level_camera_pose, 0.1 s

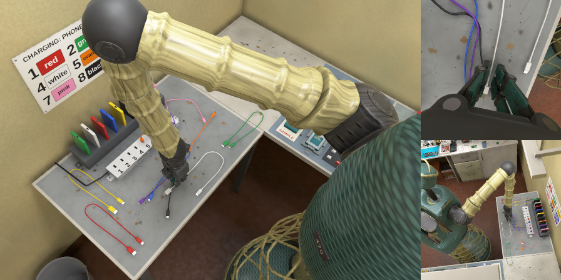R -40 1073 507, 5 100 6, 71 1 -71, 14. Camera 1117, 6 84 53, 100 -7 0
R490768377505600506571501429014

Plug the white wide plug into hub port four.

R494770380508599510573501432014
